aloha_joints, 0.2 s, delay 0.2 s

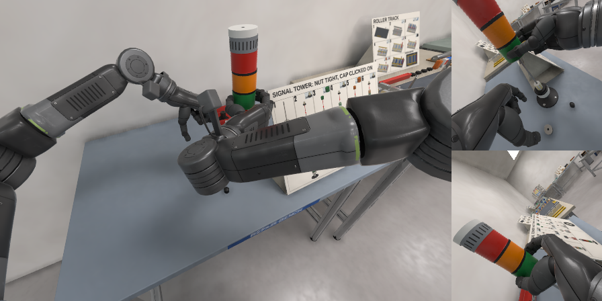R joints 122 -5 -109 98 -152 111 24, 584 80 264, 94 35 0, 35 -94 0, 48, tips 14 15 124, 24 79 125, 7 79 126, -10 43 56, -22 41 51. L joints 105 52 -78 88 109 -68 -17, 570 198 157, -5 -10 -99, -58 81 -5, 47, tips 15 -4 124, 15 -89 126, 7 -44 74, -10 -40 66, -21 -39 59. Torso joints 160. Base. Head 13 31. Camera 182 23 464, 71 20 -67, 23 -97 -4
[1.835, 0.904, -1.358, 1.543, 1.894, -1.193, -0.293, 0.49, 0.015, -0.004, 0.124, 0.015, -0.089, 0.126, 0.007, -0.044, 0.074, -0.010, -0.040, 0.066, -0.021, -0.039, 0.059, 2.135, -0.088, -1.897, 1.709, -2.655, 1.930, 0.412, 0.50, 0.014, 0.015, 0.124, 0.024, 0.079, 0.125, 0.007, 0.079, 0.126, -0.010, 0.043, 0.056, -0.022, 0.041, 0.051, 0.160, 0.000, 0.000, 0.000, 0.234, 0.544]

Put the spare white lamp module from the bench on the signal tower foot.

[1.848, 0.886, -1.359, 1.525, 1.888, -1.264, -0.454, 0.49, 0.015, -0.005, 0.124, 0.015, -0.089, 0.126, 0.007, -0.044, 0.073, -0.010, -0.040, 0.066, -0.021, -0.039, 0.059, 2.065, -0.078, -1.867, 1.708, -2.732, 1.956, 0.374, 0.35, 0.020, 0.061, 0.108, 0.022, 0.055, 0.119, 0.006, 0.057, 0.119, -0.010, 0.043, 0.055, -0.021, 0.041, 0.051, 0.161, 0.000, 0.000, 0.000, 0.233, 0.543]
